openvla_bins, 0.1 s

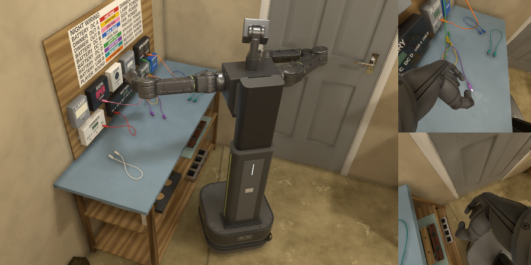R 352 -367 2302, -69 41 59, 71 23 67, 12, tips 14 22 91, 14 57 92, 5 36 62, -8 34 55, -18 33 50. L -262 -221 2103, 68 68 29, 19 22 -96, 14, tips 14 -20 90, 14 -59 92, 5 -36 62, -9 -34 55, -18 -33 50. Base. Camera 2120, 3 -77 -64

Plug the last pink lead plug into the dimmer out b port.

128 128 128 128 128 128 39 128 128 128 128 128 128 128 128 128 128 128 128 128 128 128 129 128 130 132 132 132 45 128 128 128 128 128 128 128 128 128 128 128 128 128 128 128 128 128 128
